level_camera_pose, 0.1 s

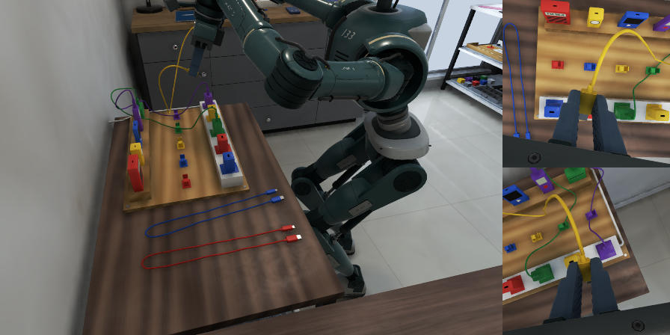R -112 299 1083, -47 88 -5, -9 1 100, 11. L -141 308 781, -34 94 -3, -9 0 100, 15. Base. Camera 614, 0 62 79, 100 0 0
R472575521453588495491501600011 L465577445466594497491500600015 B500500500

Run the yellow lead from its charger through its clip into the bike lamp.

R472575520453588496491500600000 L465577445466594497491500600000 B499494490
